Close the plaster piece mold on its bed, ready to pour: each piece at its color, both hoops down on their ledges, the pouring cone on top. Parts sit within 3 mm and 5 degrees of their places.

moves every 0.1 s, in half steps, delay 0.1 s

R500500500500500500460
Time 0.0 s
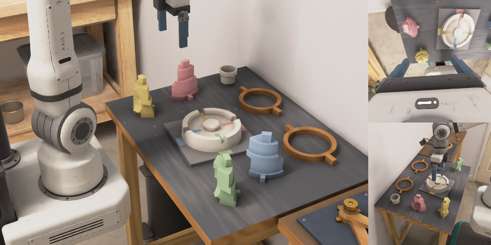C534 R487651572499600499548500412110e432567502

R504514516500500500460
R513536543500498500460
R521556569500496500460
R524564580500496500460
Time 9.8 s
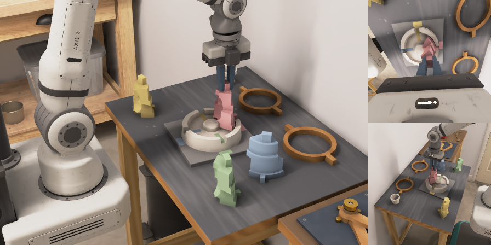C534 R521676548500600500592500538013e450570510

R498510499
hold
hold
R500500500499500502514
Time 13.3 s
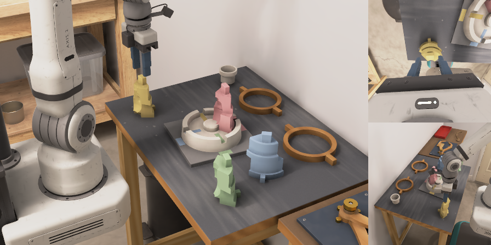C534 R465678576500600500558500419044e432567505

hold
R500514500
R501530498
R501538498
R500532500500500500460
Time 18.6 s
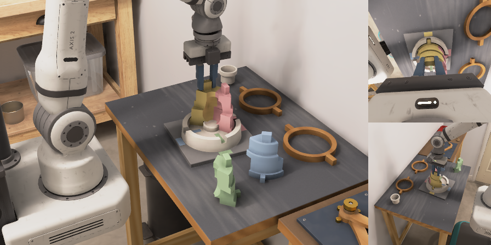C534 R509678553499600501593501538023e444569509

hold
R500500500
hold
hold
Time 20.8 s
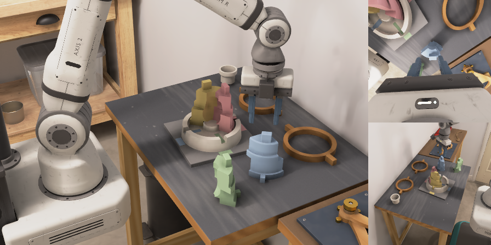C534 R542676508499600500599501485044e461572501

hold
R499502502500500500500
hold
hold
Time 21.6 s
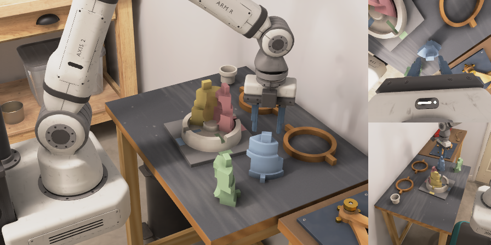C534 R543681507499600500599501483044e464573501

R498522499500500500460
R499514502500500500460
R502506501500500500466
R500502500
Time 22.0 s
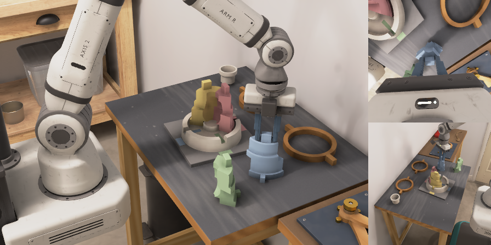C534 R543686507499600500599501483025e467575501

hold
hold
R500478500
R496454502500502500500
R482432515501512498500
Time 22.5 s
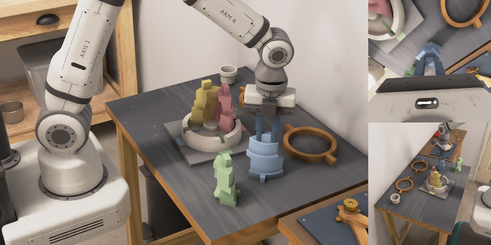C534 R543685507499600500599501483023e466574501

R463426529501526498500
R445432544500538500500
R435442552500544500500
R431452556500546500500
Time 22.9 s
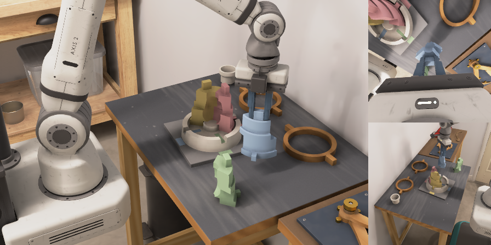C534 R537671512500600501595500468023e454570502

R428458557500548500500
R427462558502550501500
R426466560502552501500
R426474560502552501500
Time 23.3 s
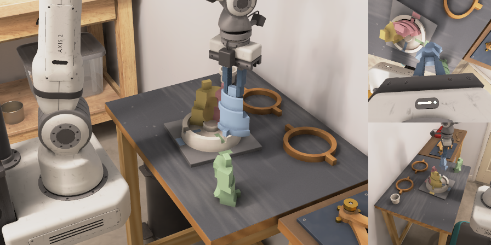C534 R523662523500600500579500438023e439568502

R426486560499552502500
R430510558501550503500
R437534553502544501500
R458552535502530501500
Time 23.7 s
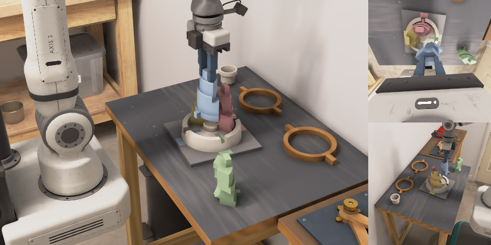C534 R508660535500600499551500414023e429567499

R477556519500516500500
R493540507
R499518502
R500504500
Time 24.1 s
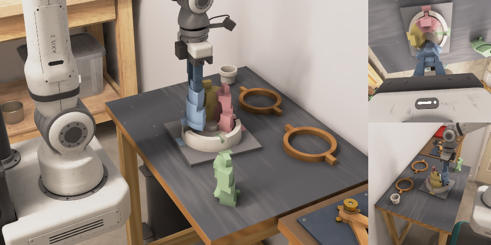C534 R502670540500600499538500408023e430567499

hold
hold
hold
hold
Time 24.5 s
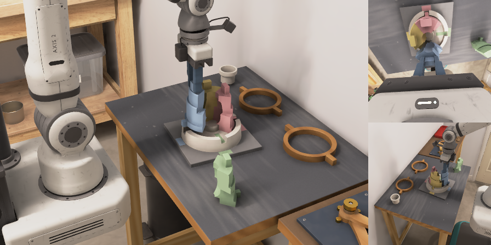C534 R502671540500600499538500408023e430567500

R502502501
R506504501
R510506504
R510506504
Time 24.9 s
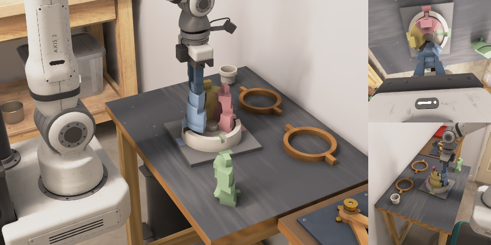C534 R502671540500600499538500408023e431567500

R508506502
R508508502
R505510503
R503510502
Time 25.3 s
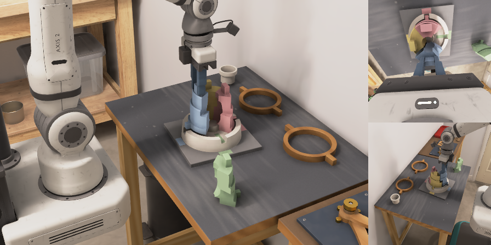C534 R504673541500600499538500408023e434567501

R500508500
R500510500
R500512500
R502510501
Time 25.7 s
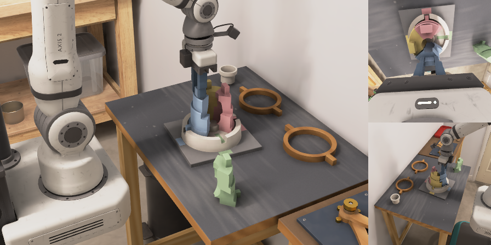C534 R504676541500600499538500408023e435567502

R500508500
R500504500
hold
hold
R500502500500500500514
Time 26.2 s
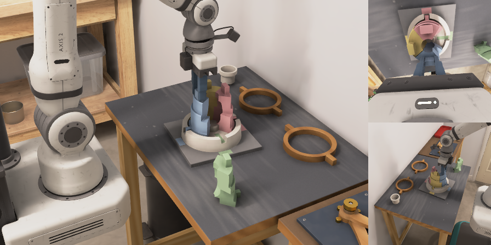C534 R504677541500600500538500408023e436568503

hold
hold
hold
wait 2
R500478500
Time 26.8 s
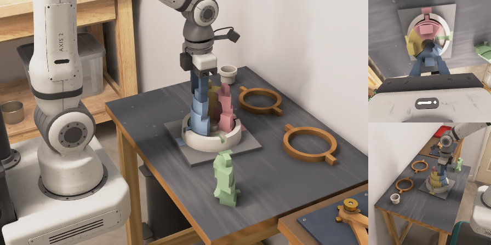C534 R504677541500600500538500408037e436568503

R500454496
R507438474500502500500
R513440445500504500507
R521462416500506500500
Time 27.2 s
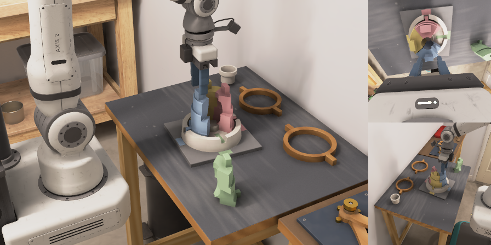C534 R505670539500600500538500408037e432567501

R525486398500506500500
R527508390500506500500
R528518388499506502500
R528524388497506501500
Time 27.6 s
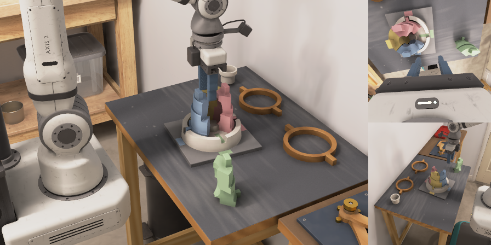C534 R510665521500600501534501406044e428567499

R528526388498508499500
R527530390498508499500
R526534396497506501500
R524536411497504501500
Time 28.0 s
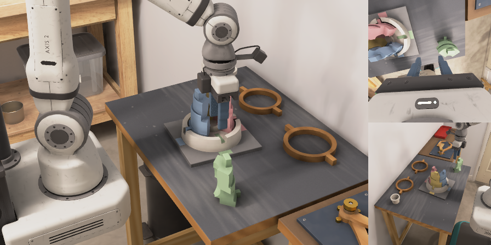C534 R515670498499600501529501404044e434567499

R517534433498504499500
R510524461
R505514484
hold
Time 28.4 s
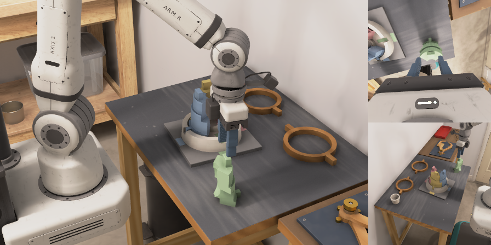C534 R519677484500600501527501404044e441568497

hold
hold
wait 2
R499502502
hold
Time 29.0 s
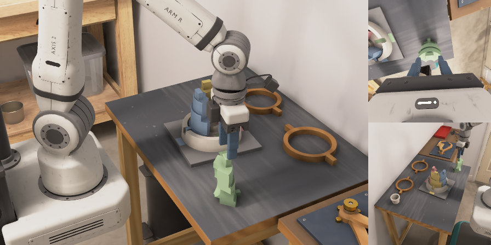C534 R519677484500600500527500404044e442568497

hold
hold
R500516500
R501532503
R502538501
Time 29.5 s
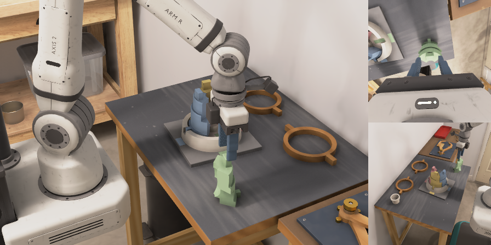C534 R519680484500600500527500404044e443568497

R500532500500500500460
R498522499500500500460
R500514500500500500460
hold
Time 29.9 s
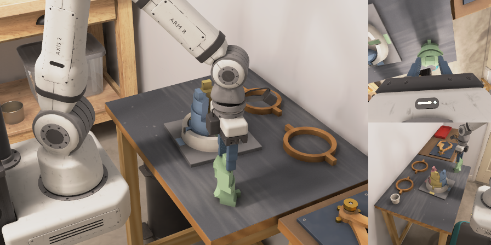C534 R519686484500600500527500404040e447569496

R500502500500500500465
hold
hold
R500478500
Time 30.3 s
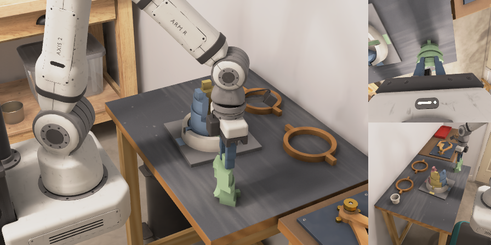C534 R519686484500600500527500404023e448569496

R500458507500504500500
R499452528500524500500
R498462553500544500500
R499468570501558498500
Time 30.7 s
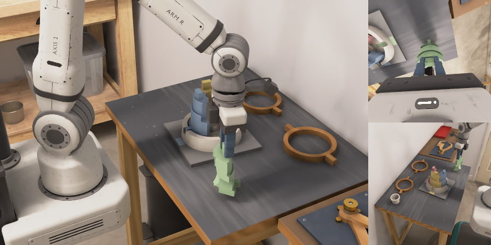C534 R519679488499600500516500401023e443568497

R498468576501562498500
R498466576501564498500
R498466576502566501500
R498468576502566501500
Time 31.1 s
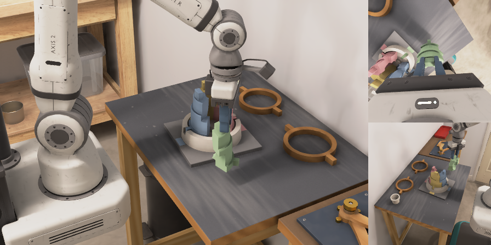C534 R519673503500600499473500404023e438568499

R498468576500564500500
R498472576501564498500
R498476576503566499500
R496486575502566501500
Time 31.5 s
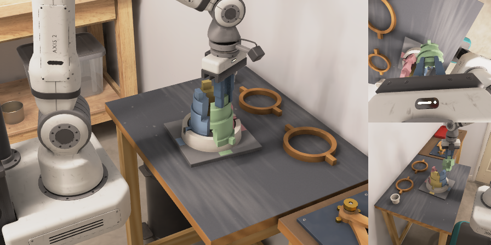C534 R518667519500600499433500425023e436567500

R498496572502562501500
R500516558500550500500
R498532541500536500500
R499528521500518500500
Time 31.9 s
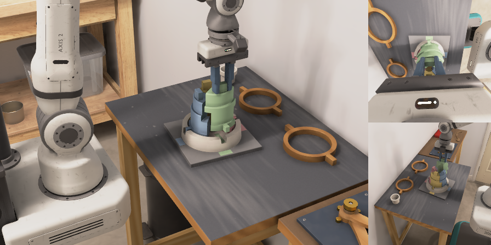C534 R518668532500600499410499457023e439568503

R500514507
R498502499
hold
hold
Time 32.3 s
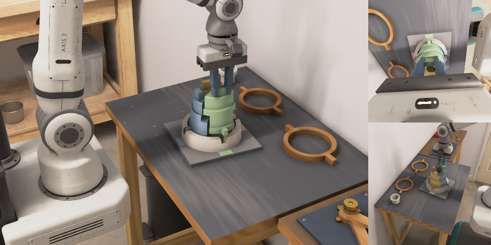C534 R518671534500600499408499461023e441568504

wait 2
R500500500
R499502502
R497506505
R496508507502502501500
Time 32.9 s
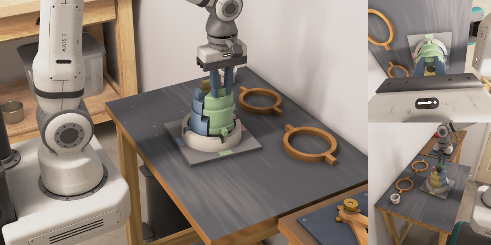C534 R518672534500600499408499461023e441568504

R496508507
R496508507
R497508505
R498510503
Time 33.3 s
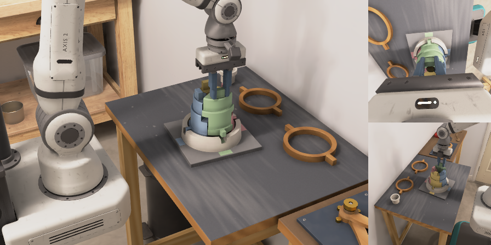C534 R517674535499600500407499462023e442568504

R499510502
R499510502
R499510502
R499510502
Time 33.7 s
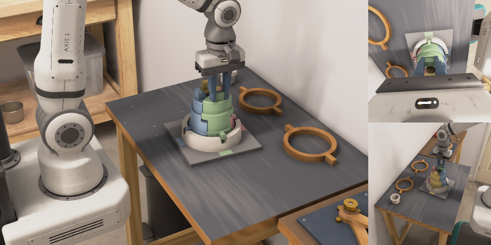C534 R517676536499600500408499462023e443568505

R500510500
R500506500
hold
hold
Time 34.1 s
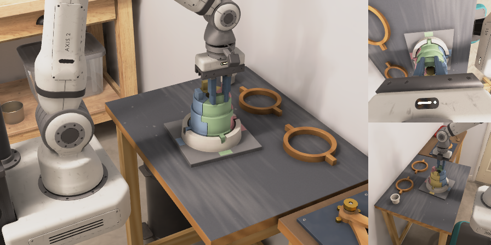C534 R517678536499600500408499462023e444569505

R500502500500500500514
hold
hold
hold
hold
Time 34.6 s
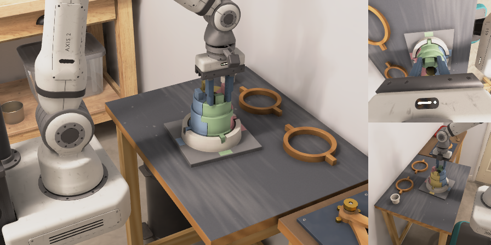C534 R517678536499600500408499462037e444569505

hold
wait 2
R500478500
R503456502
R521436508497498498500
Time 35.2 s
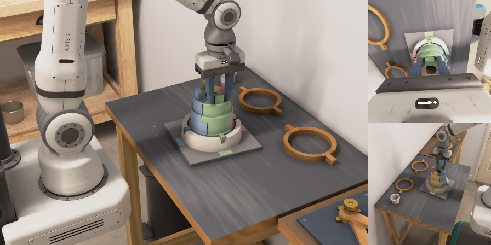C534 R517675536499600500408499462037e444569505

R543438514495496497497
R573468523490494496500
R591506527489492495500
R598536532487492494500
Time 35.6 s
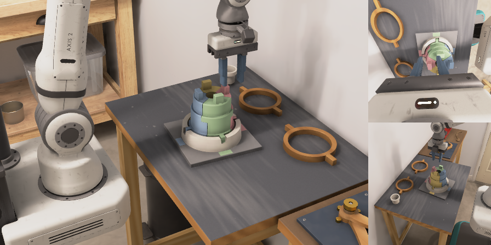C534 R527666539501600495409499459034e446569506

R596548531488492493500
R592554530488492493500
R590560529488492493500
R586568529490492494500
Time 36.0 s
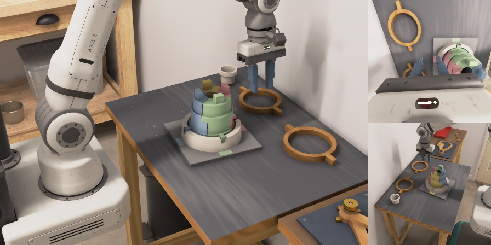C534 R546676546506599487411499454034e465575516

R582572527491494492500
R573580523493494493500
R560584520493494496500
R541580513495496497500
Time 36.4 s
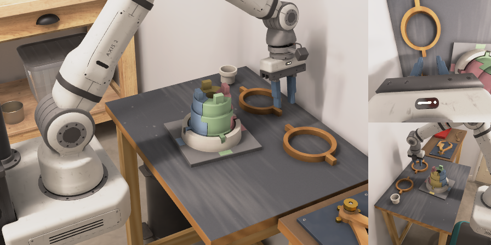C534 R562691551510598481413499450034e481586525

R524566507498498496500
R508540502
R502518501
hold
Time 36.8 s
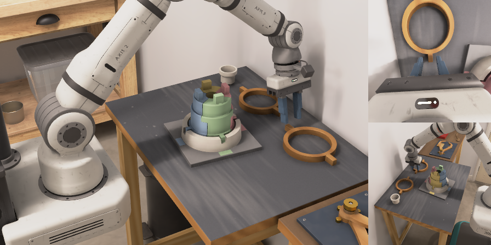C534 R566703552512597479414499449034e490594530

hold
hold
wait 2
R499512497
R498524496
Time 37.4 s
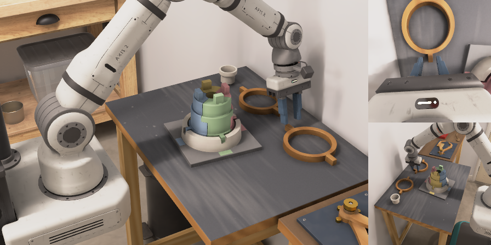C534 R566703552512597479414500449034e490594530

R498534496
R500530500500500500466
R500522500
R500514500
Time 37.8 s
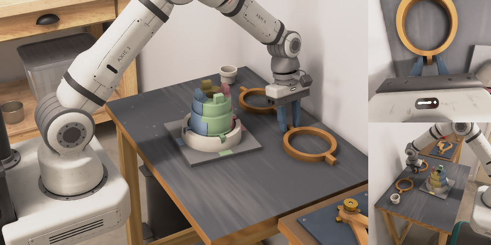C534 R566710552512597479414499449034e492596531

hold
hold
hold
hold
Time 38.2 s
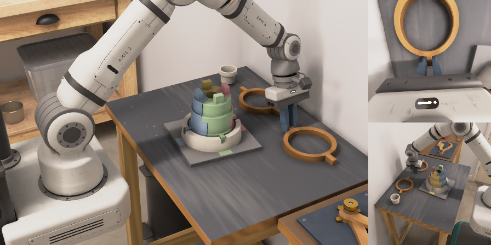C534 R566711552512597479414499449013e493597531

R500478500
R500454500
R497426501
R492410502
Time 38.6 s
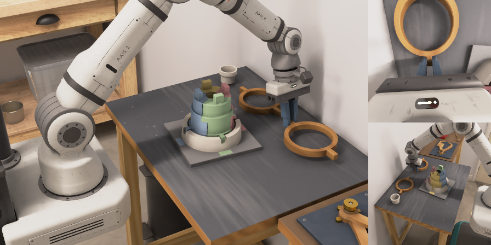C534 R566705552512597479414500449013e491595530

R482398503497502501500
R472394504
R458400507500504500500
R444406511500504500500
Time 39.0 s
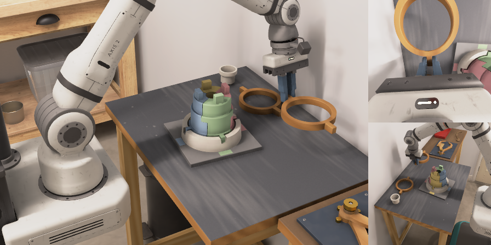C534 R562685553512597478414499450013e482587527

R429418513500504500500
R418430515500506500500
R408446516500506500500
R402456518499506502500
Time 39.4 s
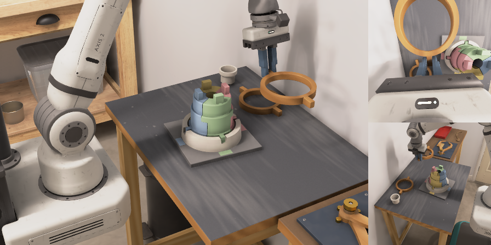C534 R547669555512597478412500453013e468578523

R399468520499506502500
R396476521502508501500
R393488521502508501500
R393500521500508500500
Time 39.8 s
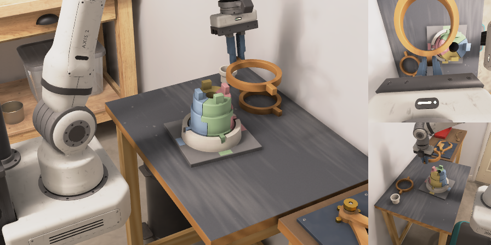C534 R526663559510597478410500457013e454572518

R403524520499506502500
R417546517499506502500
R443560512
R470558507502502501500
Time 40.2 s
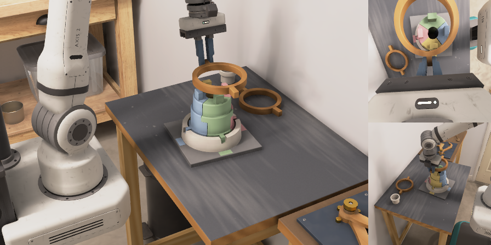C534 R508668563509597477408500461013e445570515

R489540503
R497520501
hold
hold
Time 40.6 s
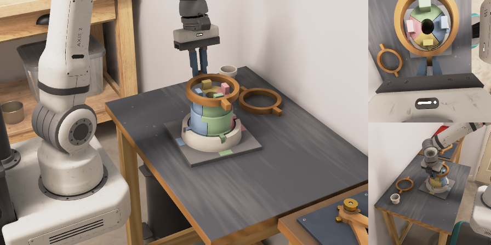C534 R505676563509597478408499462013e446570517

hold
R499516497498500499500
R500534496
R500546496497500501500
R501544498
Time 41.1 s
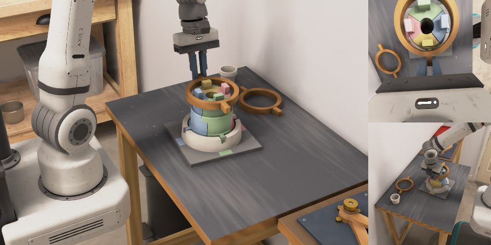C534 R505679563509597477408499462013e447571519

R500534500498500499500
R500526500
R500524500
R500530500
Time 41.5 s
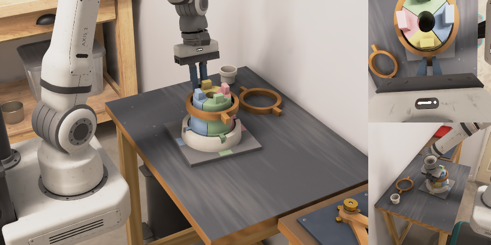C534 R505686563509597476408499462013e450572522

R500534500
R500534500
R500532500
R500530500
